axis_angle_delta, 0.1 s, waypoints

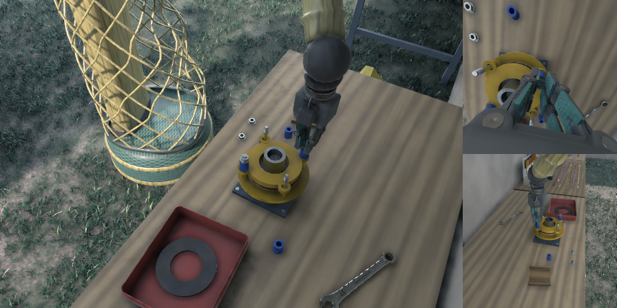R 695 -677 154, -1 1 -100, 89 -46 -1, 13. Camera 626 -1288 815, -12 63 -77, 98 18 0

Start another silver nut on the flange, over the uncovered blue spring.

position: -0.1 -0.1 -0.2; rotation: -0.01 0.00 -1.00 27.8; gripper: 0.0
